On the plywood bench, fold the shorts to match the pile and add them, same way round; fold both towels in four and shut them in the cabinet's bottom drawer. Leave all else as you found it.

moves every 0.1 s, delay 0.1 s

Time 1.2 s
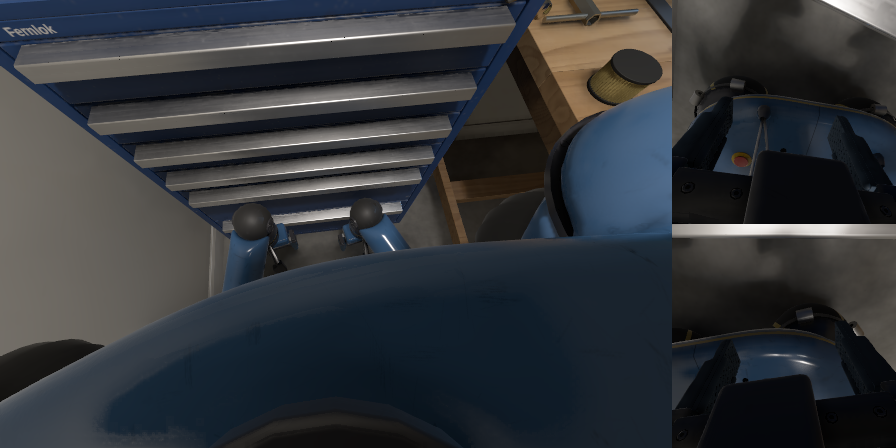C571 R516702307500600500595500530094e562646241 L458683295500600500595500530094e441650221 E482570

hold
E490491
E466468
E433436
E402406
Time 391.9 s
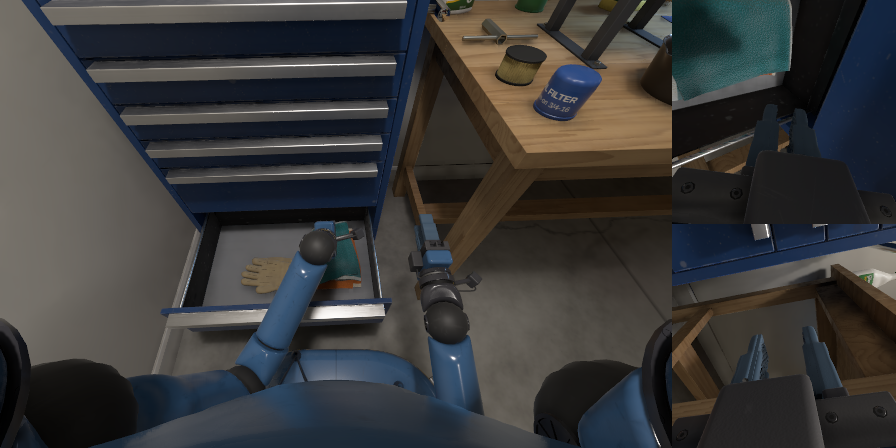C555 R550629342500500600500400500036e555646205 L495669359511576565495435576015e452654256 E500555

hold
hold
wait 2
B499500501
B491500501
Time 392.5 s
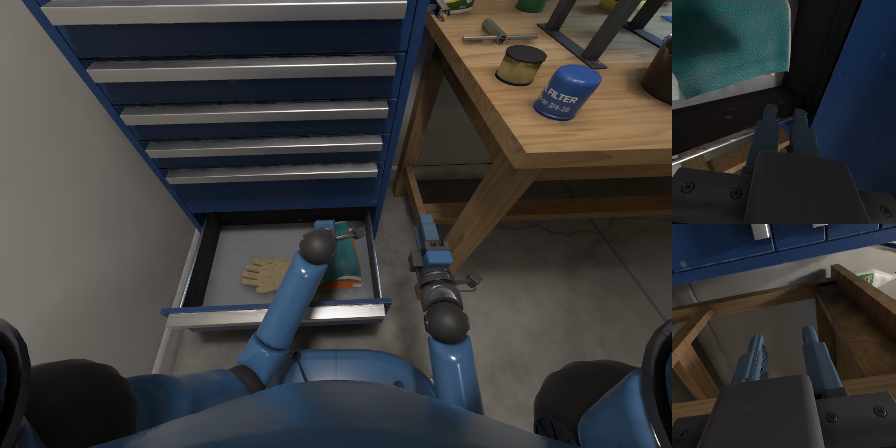C555 R550629342500500600500400500036e555646205 L495668358510576565496436576015e452654256 E500555

B477500503
R500498498 B461500504
B450500505
B447500506
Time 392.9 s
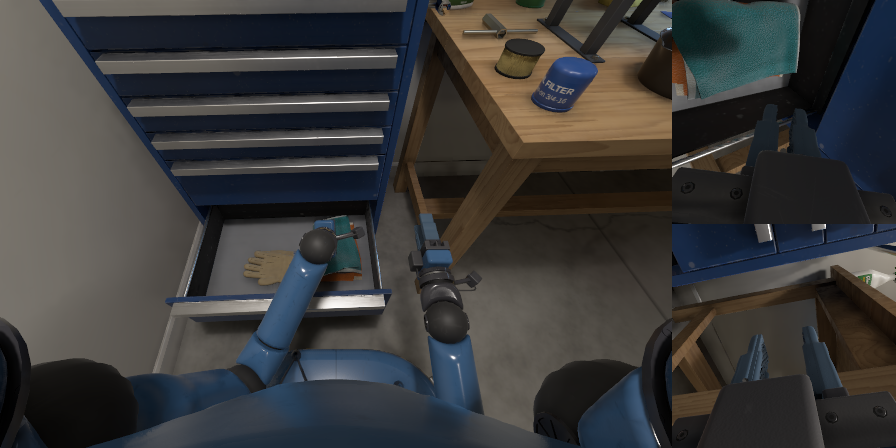C556 R550629341500500600500400500036e555646204 L495668358510576564496436577015e452654256 E500555

B450500506
B459500505
B472500503
B488500501
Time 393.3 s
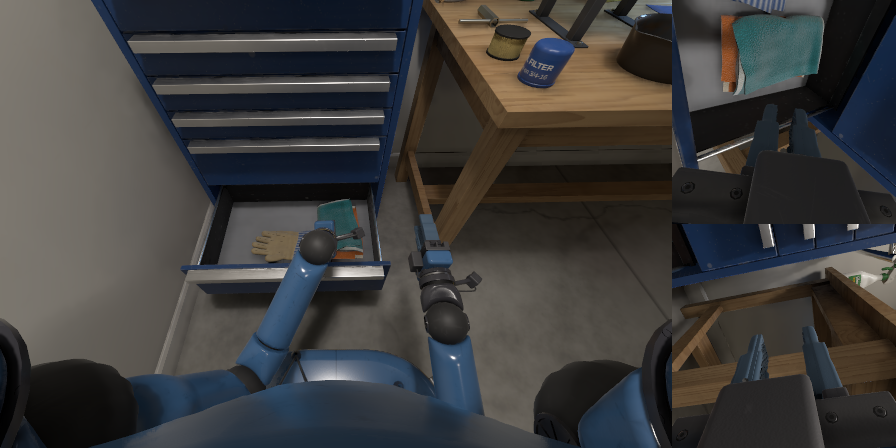C555 R550629342500500600500400500036e555646205 L495668359510576565496435576015e452654257 E500555

hold
hold
hold
hold
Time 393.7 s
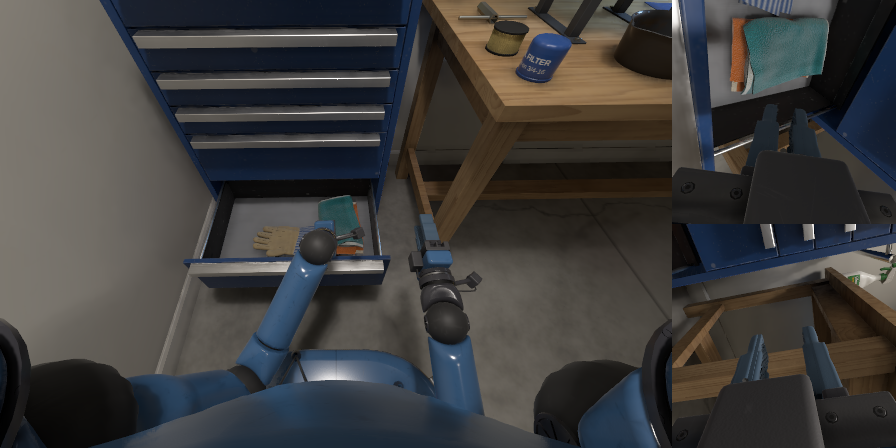C555 R550629341500500600500400500036e555646204 L495668358510576564496436576015e452654256 E500555

hold
hold
hold
L498499496501500500500
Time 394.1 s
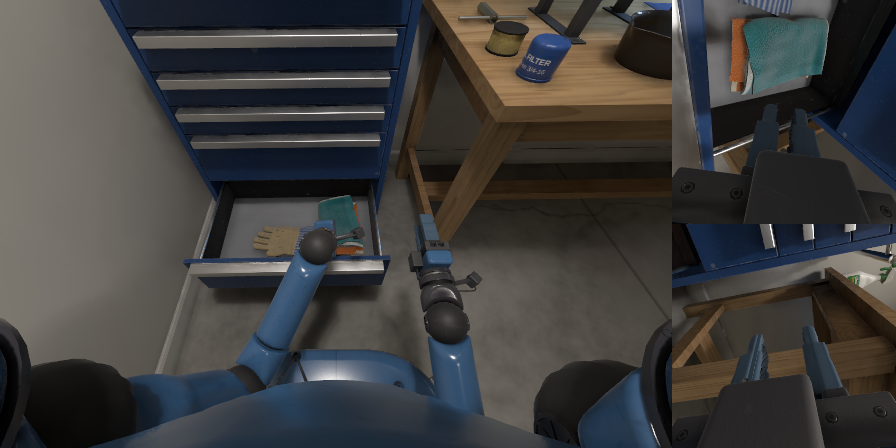C555 R550629341500500600500400500036e555646205 L495668358510576565496436576015e452654256 E500555

L496499492502500500497
L493500487504500500500
L490500483505500501500
L488500480505501501500
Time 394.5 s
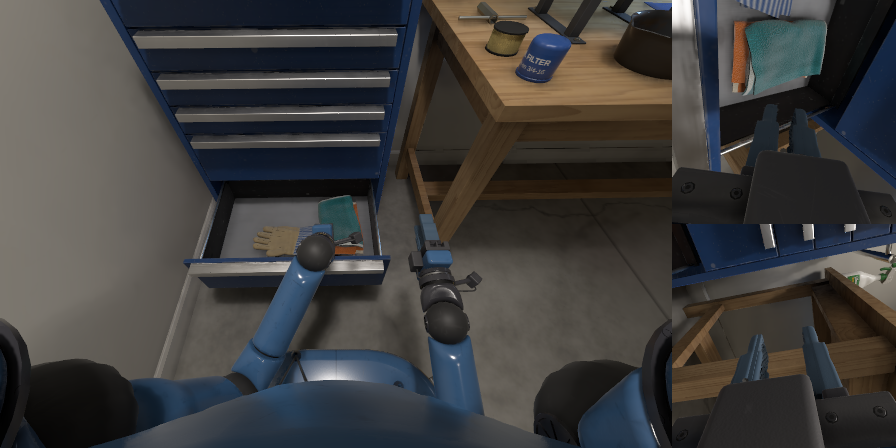C555 R550629341500500600500400500036e555646205 L493668355510574567496433574015e449655252 E500555

L487500479506501501494
L486500479507500501500
L486501480506500500500
L486501481506500500500
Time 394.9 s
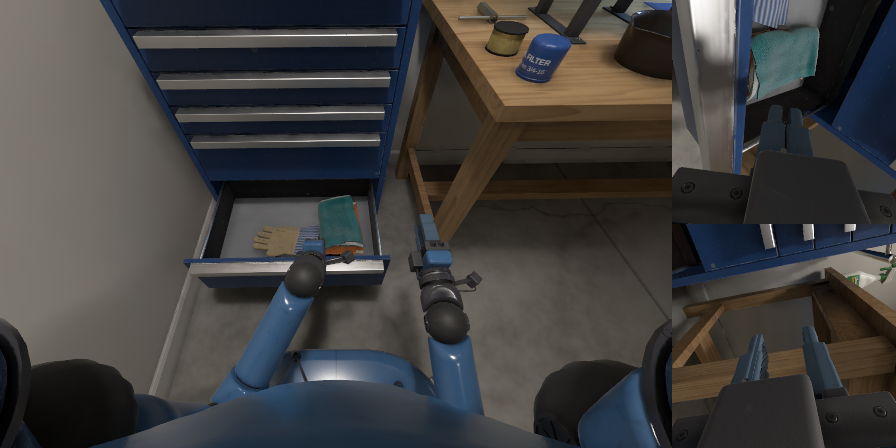C555 R550629341500500600500400500036e555646205 L488668346510567573497426568006e442655239 E500555

L485501481507500501500
L484503481507500501500
L483505480507499501494
L483507480507499501500
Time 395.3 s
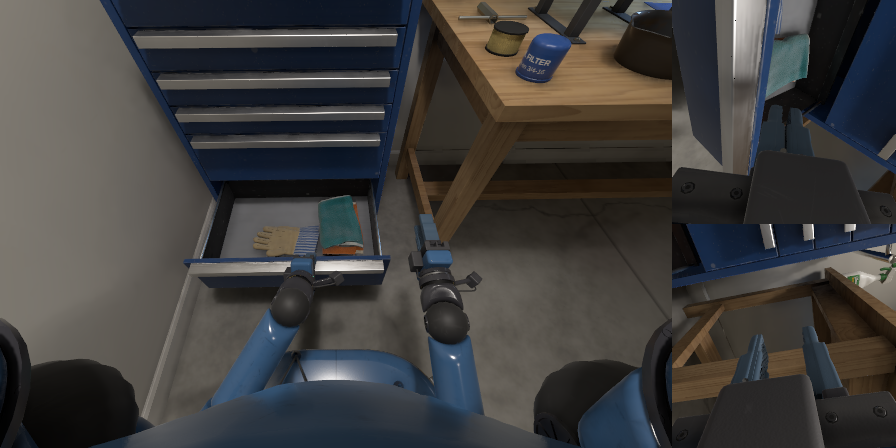C555 R550629341500500600500400500036e555646205 L481669337509560580498420560006e432652225 E500555

L482509481507499501500
L482511485507498501500
L483513490507498501500
L485515495507499501500
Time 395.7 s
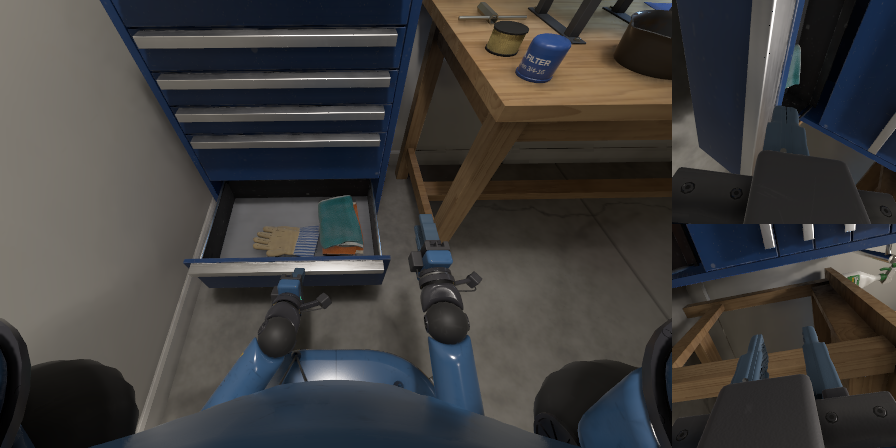C555 R550629341500500600500400500036e555646205 L473673329507551586498414551000e423647213 E500555

L487517498507499501500
L489519500506499501500
L491519501505499501500
L494515500504499501500
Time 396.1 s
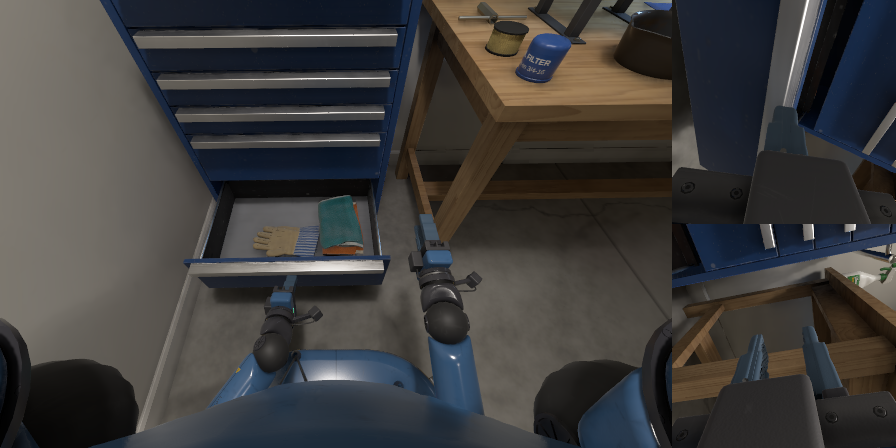C555 R550629341500500600500400500036e555646205 L467680328505542591499409542000e422644208 E500555

L496510500503500500500
L498505500
hold
hold
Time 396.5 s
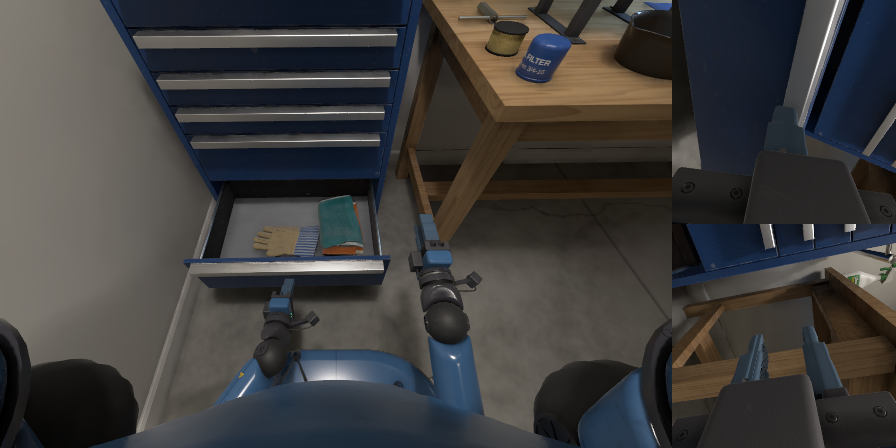C555 R550629341500500600500400500036e555646205 L465685328504537593499407537000e422644207 E500555

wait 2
L501500501
hold
L500500500
hold
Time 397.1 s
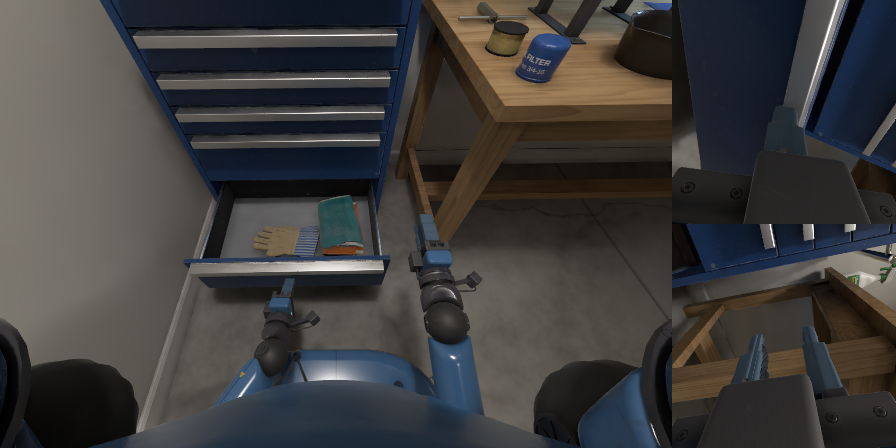C555 R550629341500500600500400500036e555646205 L465685328504537593499407538000e422644207 E500555

hold
L500500504501499500500
L499500508
L499501513502499501500
L500500517502499501500
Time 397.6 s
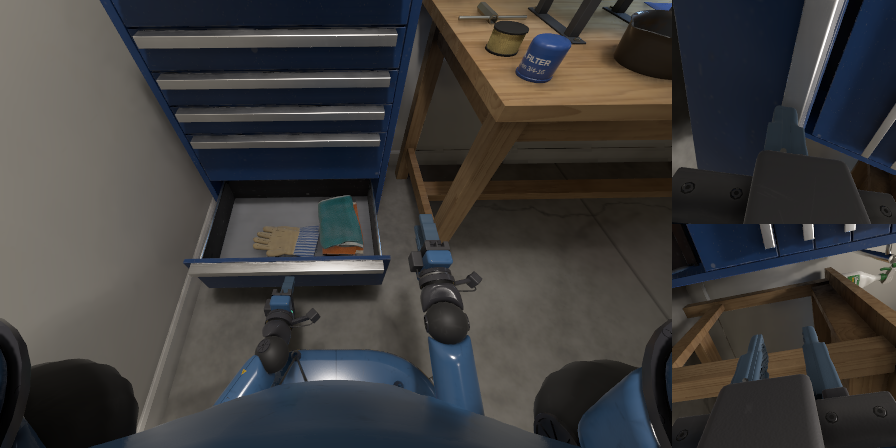C555 R550629341500500600500400500036e555646205 L465686330503536593499407536000e424645208 E500555

L500500521502499500500
L499500525
L499500525
L499500524500499501500
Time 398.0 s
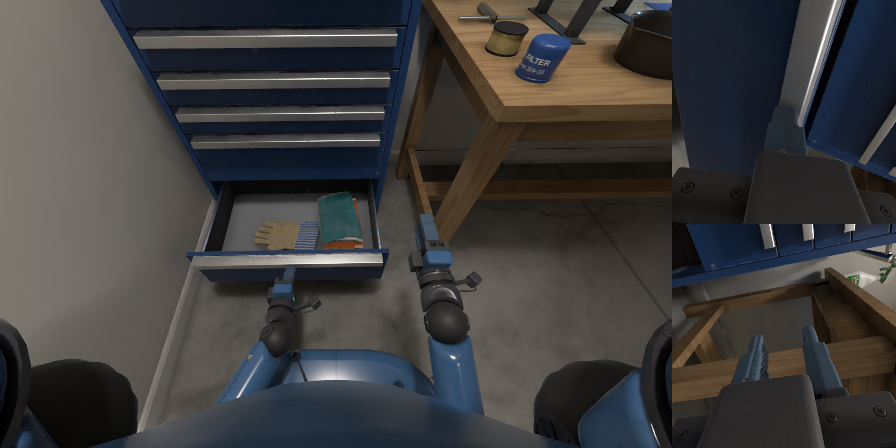C555 R550629341500500600500400500036e555646205 L465686340502534594498406534000e430648213 E500555

L499500524
L499500524
L499500523501500500500
L499500523
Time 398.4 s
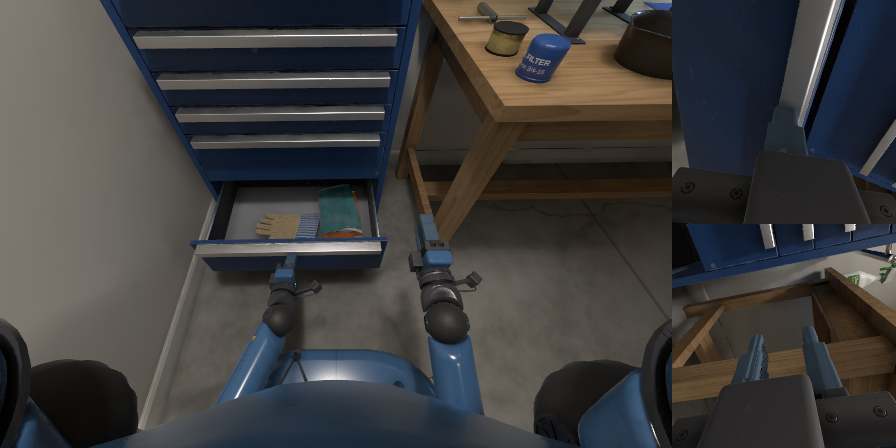C555 R550629341500500600500400500036e555646205 L465686350501534594499406534000e436651220 E500555

L499500524500499500500
L498500524500499500500
L498500524
L499500524
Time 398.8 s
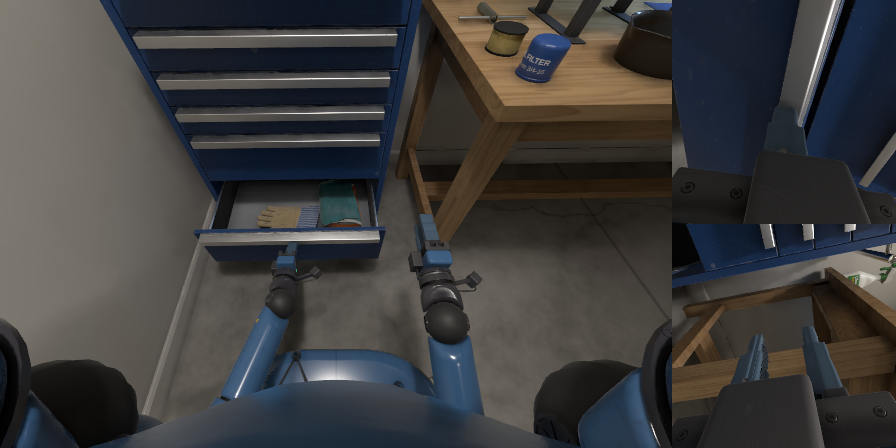C555 R550629341500500600500400500036e555646205 L464686361501533594499406533000e440654229 E500555

L499500524501499500500
L499500524
L498500524
L498500524
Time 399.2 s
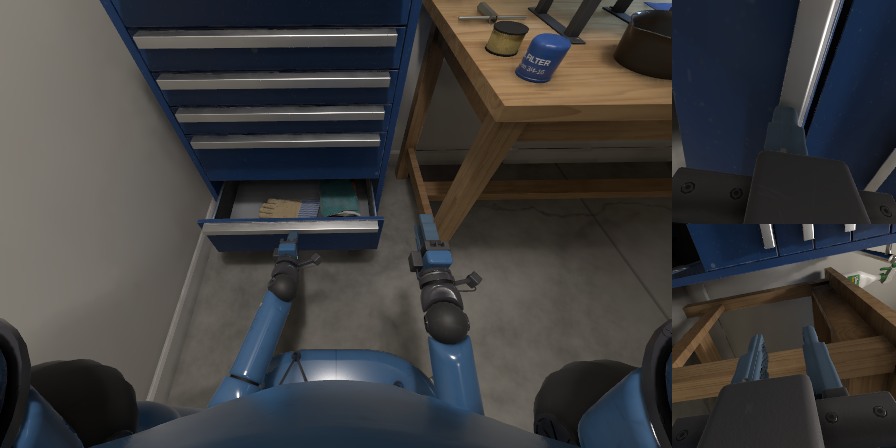C555 R550629341500500600500400500036e555646205 L464686371500532595499405532000e443655238 E500555

L498500523500499501500
L499500524
L499500524
L499499524
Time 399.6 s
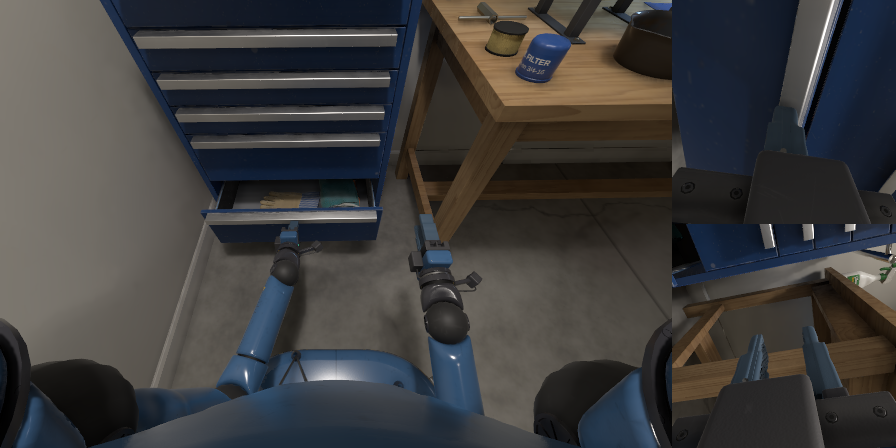C555 R550629342500500600500400500036e555646205 L464686382499532595499405532000e446655248 E500555

L498499524501499500500
L498499524
L498500524
L499500524
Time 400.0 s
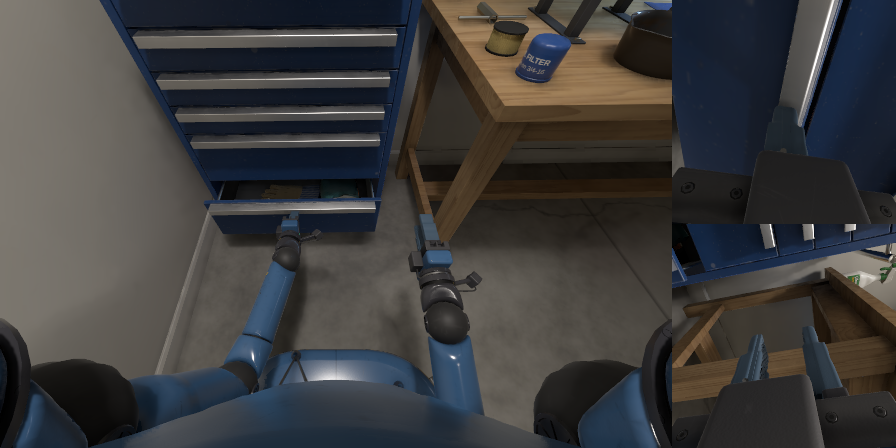C555 R550629341500500600500400500036e555646205 L463686392498532595499405532000e448654258 E500555

L499500524
L498500524500499500500
L498500524
L498499524
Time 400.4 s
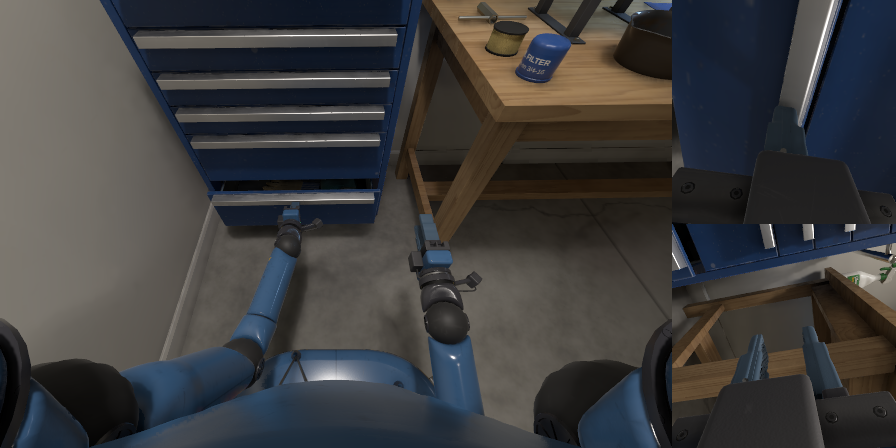C555 R550629341500500600500400500036e555646205 L463686403498531595499405531000e449652269 E500555

L499499522
L499499519501499500500
L499500514
L499500510
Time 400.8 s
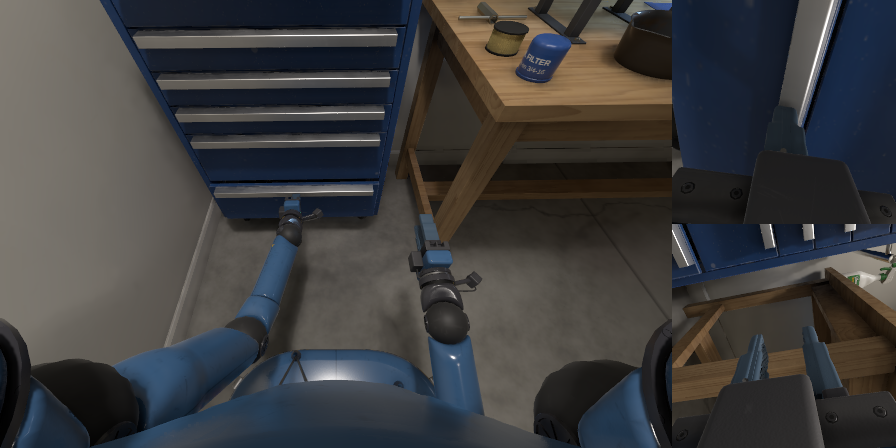C555 R550629341500500600500400500036e555646205 L463686412497531595499405531000e451648279 E500555

L499500505
hold
hold
hold
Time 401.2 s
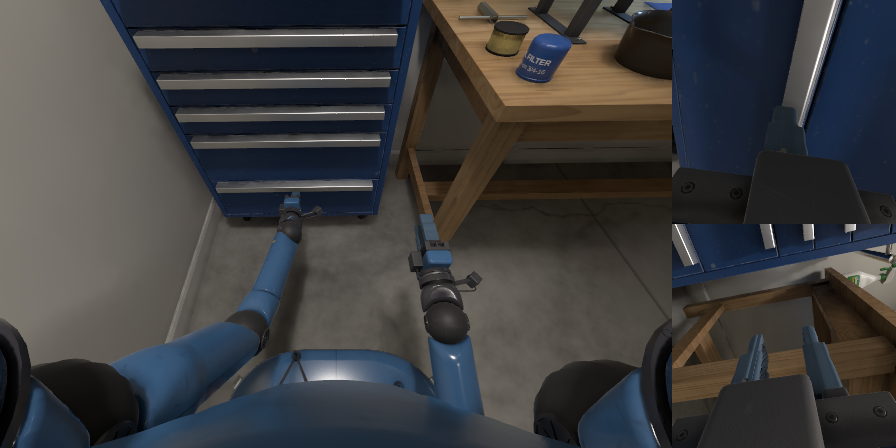C555 R550629341500500600500400500036e555646205 L462686414497531595499405531000e451647282 E500555

hold
hold
L500499500
hold
hold
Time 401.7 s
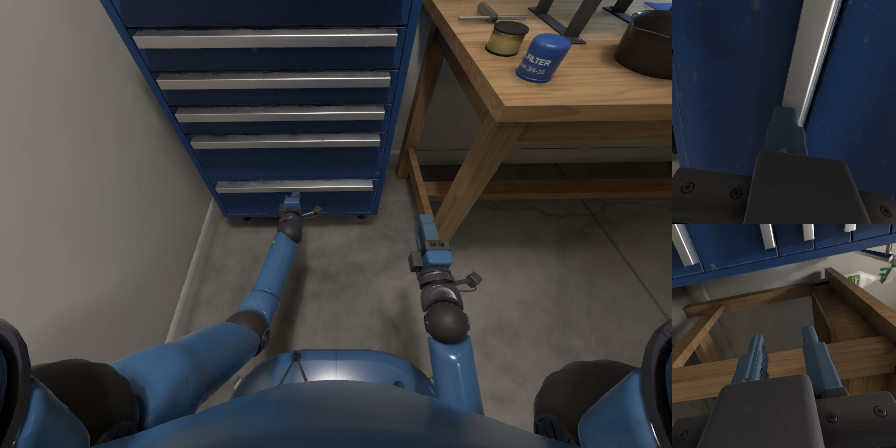C555 R550629341500500600500400500036e555646205 L462685414497531595499405531000e451647282 E500555

hold
R500500500500500500503 L500500499500500500510
L500499496500500500507
R500500500500500500506 L499497491500500500511
L498495485
R500499500500500500504 L498493480499500500521
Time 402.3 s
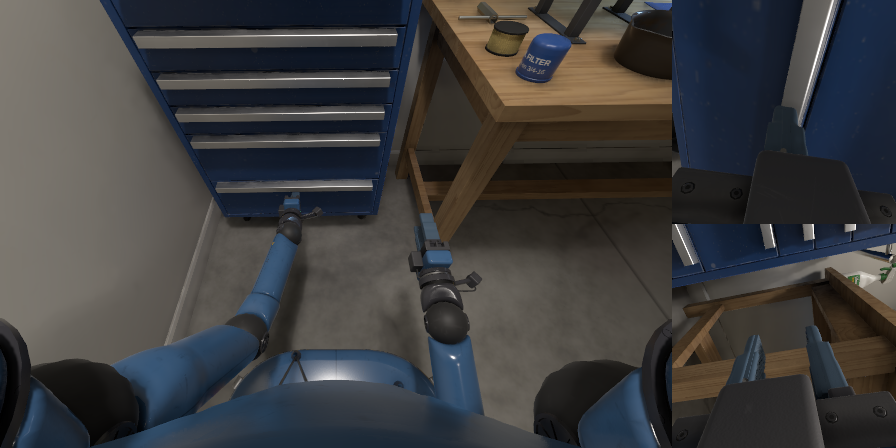C555 R550629341500500600500400500042e555646205 L462685412497531595499405531000e451648279 E500555

L498492476
R500500500500500500505 L497492474500500500524
R500500500 L497491473
R500500500500500500505 L497491474499500500510
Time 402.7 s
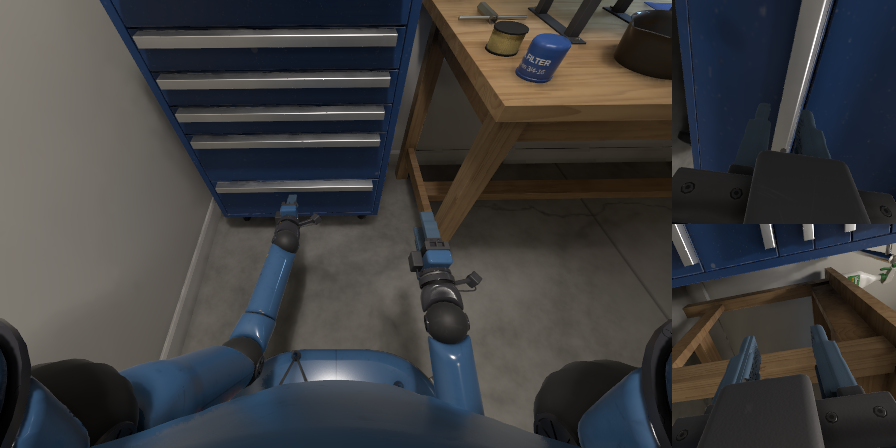C555 R550629342500500600500400500051e555646205 L461682401497532595499405532030e449652268 E500555

L497491474
R500499500500500500504 L497491473500500500509
L497492473
R500500499500500500505 L497491474499500500510
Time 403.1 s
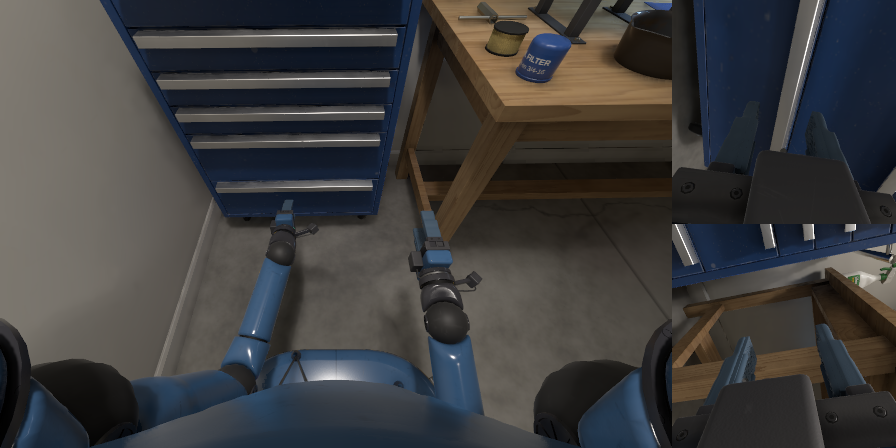C555 R550629342500500600500400500060e555646205 L460678389497533594499406533049e447654255 E500555

L497491474
R500500500500500500504 L497492474500500500507
L498493475500500500500
L498493479500500500504
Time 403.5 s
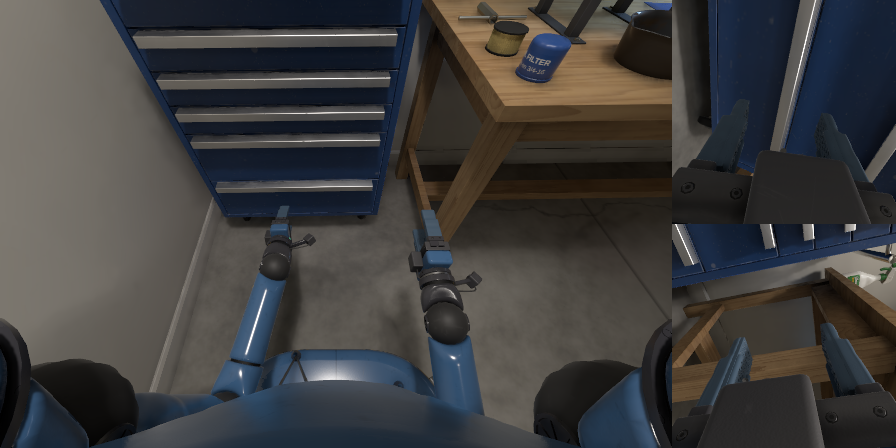C555 R550629341500500600500400500069e555646205 L458674377497534594499406534066e445655243 E500555

L498494484
L498496489
L499498495
hold
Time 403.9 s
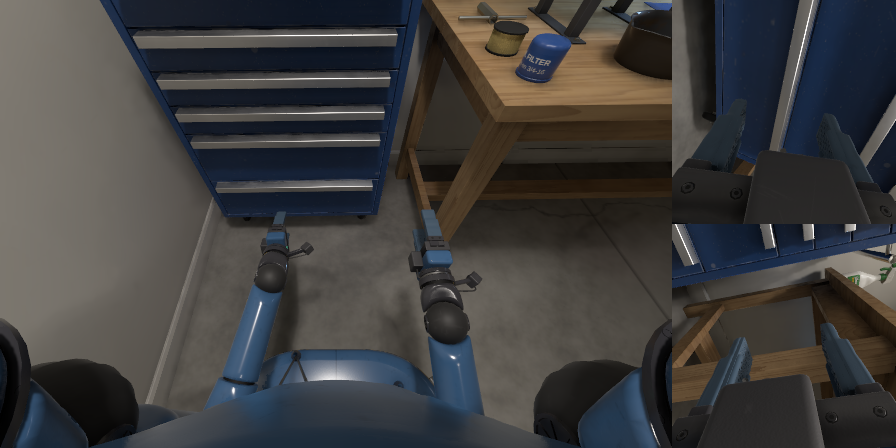C555 R550629341500500600500400500069e555646205 L458671369497534594499406534070e443655236 E500555

hold
hold
hold
hold
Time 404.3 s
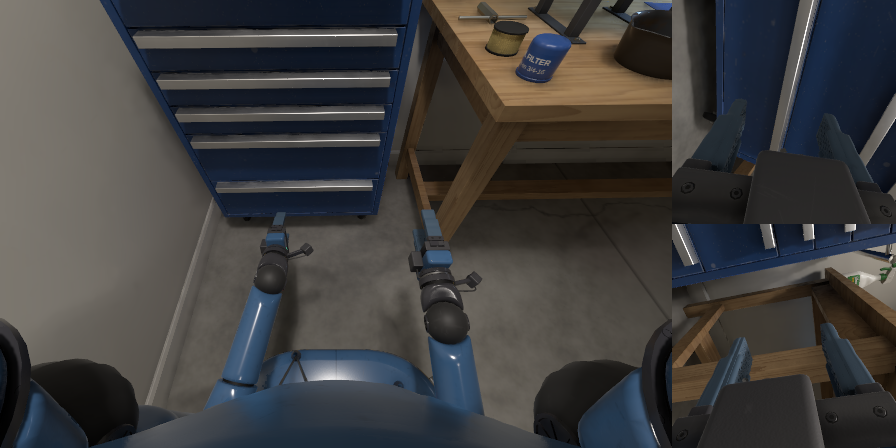C555 R550629341500500600500400500069e555646205 L458672369497534594499406534070e443655236 E500555

hold
hold
hold
hold
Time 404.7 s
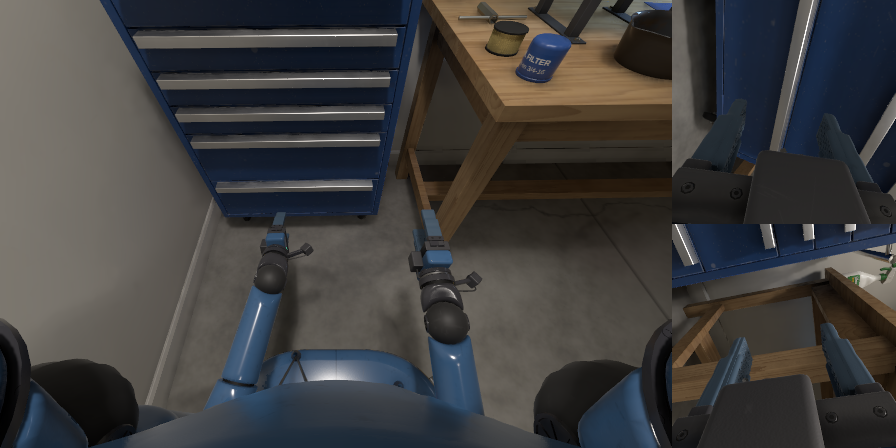C555 R550629341500500600500400500069e555646205 L458672369497534594499406534070e443655236 E500555

done
